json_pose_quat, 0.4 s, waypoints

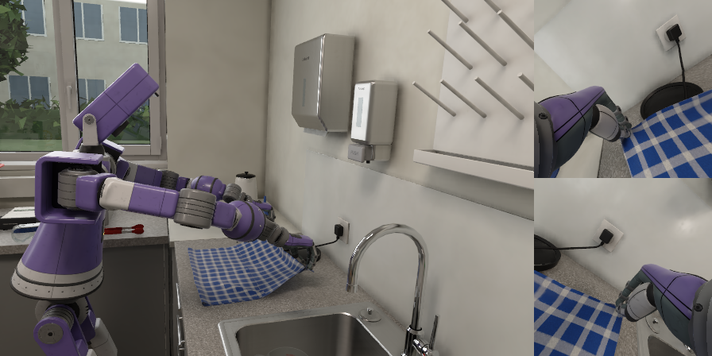R 694 -150 1007, 35 0 -94, 94 0 35, 0, tips 17 43 122, 21 52 125, 3 47 126, -12 47 122. L 680 252 1009, 35 0 -94, -94 0 -35, 0, tips 14 -39 125, 22 -49 125, 4 -50 125, -13 -47 122. Camera 220 -1231 1524, 28 94 -19, 96 -28 4
{"right": {"position": [0.694, -0.150, 1.007], "rotation": [0.128, 0.695, 0.696, 0.127], "gripper": 0.000, "thumb": [0.017, 0.043, 0.122], "index": [0.021, 0.052, 0.125], "middle": [0.003, 0.047, 0.126], "ring": [-0.012, 0.047, 0.122]}, "left": {"position": [0.680, 0.252, 1.009], "rotation": [0.124, -0.697, 0.695, -0.126], "gripper": 0.000, "thumb": [0.014, -0.039, 0.125], "index": [0.022, -0.049, 0.125], "middle": [0.004, -0.050, 0.125], "ring": [-0.013, -0.047, 0.122]}}

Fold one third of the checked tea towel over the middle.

{"right": {"position": [0.715, -0.150, 1.026], "rotation": [0.152, 0.690, 0.691, 0.152], "thumb": [0.017, 0.057, 0.116], "index": [0.020, 0.042, 0.121], "middle": [0.005, 0.040, 0.122]}, "left": {"position": [0.702, 0.251, 1.027], "rotation": [0.150, -0.692, 0.690, -0.153], "thumb": [0.018, -0.071, 0.110], "index": [0.019, -0.032, 0.118], "middle": [0.005, -0.043, 0.121], "ring": [-0.013, -0.048, 0.122]}}
